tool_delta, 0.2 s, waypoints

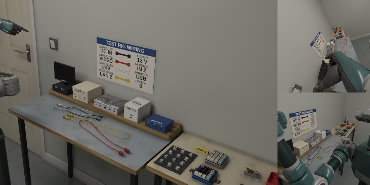R -722 414 1902, 54 43 72, 78 6 -62, 72, tips 15 -12 123, 16 105 124, 6 44 74, -10 40 67, -21 39 60. Base. Camera 903, 2 39 92, 100 -5 0

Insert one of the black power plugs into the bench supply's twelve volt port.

R499503501500499500499t500503501i499498501m500500500r500500500l500500500 B500500500
